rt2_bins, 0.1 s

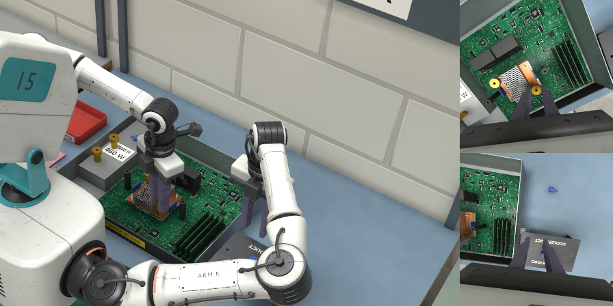R 428 -306 100, 0 0 -100, 3 -100 0, 34. L 387 -69 54, 0 0 -100, -33 -94 0, 25. Base. Camera -529 -819 1265, 64 40 -66, 58 -81 7

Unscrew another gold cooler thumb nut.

0 128 128 128 128 128 128 187 128 128 128 128 128 169 255 128 128 128
